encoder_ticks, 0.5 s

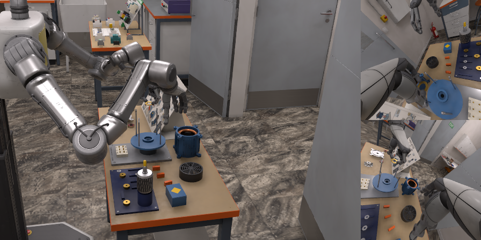R joints 31 48 -14 122 69 -87 -2, 590 -251 307, 0 0 -100, 62 79 0, 104, tips 9 -10 133, 25 112 135, 7 113 135, -11 113 131. L joints 40 29 -46 125 38 -89 33, 544 17 248, -5 1 -100, -73 68 4, 13, tips 16 -31 123, 18 -71 124, 7 -48 69, -11 -46 62. Torso joints 851. Base. Camera 289 -1644 963, 21 88 -43, 98 -22 4
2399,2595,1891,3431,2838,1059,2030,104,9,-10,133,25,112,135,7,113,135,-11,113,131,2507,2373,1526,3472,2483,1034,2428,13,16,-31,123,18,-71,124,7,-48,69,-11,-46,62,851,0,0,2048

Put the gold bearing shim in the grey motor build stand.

2400,2595,1891,3431,2838,1059,2031,104,9,-10,133,25,112,135,7,113,135,-11,113,131,2488,2381,1517,3457,2491,1084,2377,0,16,-36,121,19,-67,122,7,-48,69,-11,-46,62,851,0,0,2048
